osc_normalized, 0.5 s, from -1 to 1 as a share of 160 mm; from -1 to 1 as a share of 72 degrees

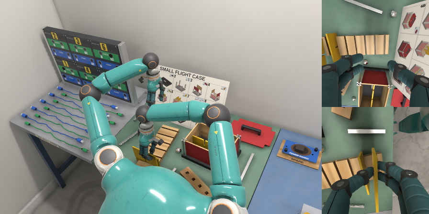R 274 206 142, -9 1 -100, -100 3 9, 0, tips 0 -9 145, 12 8 146, -12 8 147. L 499 290 248, 0 0 -100, 100 0 0, 44, tips 0 31 145, 12 -30 147, -12 -30 147. Base. Camera -337 -371 1124, 60 47 -65, 52 -84 -12

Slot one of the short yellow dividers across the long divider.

[0.313, -0.364, 0.397, -0.013, -0.001, -0.328, 1.00, 0.000, 0.000, 0.000, 0.000, 0.000, 0.000, 0.000, 0.000, 0.000, 0.000, 0.000, 0.000, 0.000, 0.000, 0.000, 0.29, 0.000, 0.000, 0.000, 0.000, 0.000, 0.000, 0.000, 0.000, 0.000, 0.000, 0.000, 0.000]
